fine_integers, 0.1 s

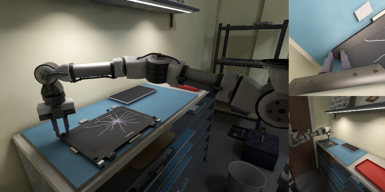R 870 247 42, 0 0 -100, -49 -87 0, 21. Base. Camera 337 512 376, 50 -79 -36, -85 -53 -2
87037,24744,4211,-30375,7894,26,2144,0,0,0

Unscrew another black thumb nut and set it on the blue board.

87036,24733,4227,-27022,15955,10,2144,5,1,0
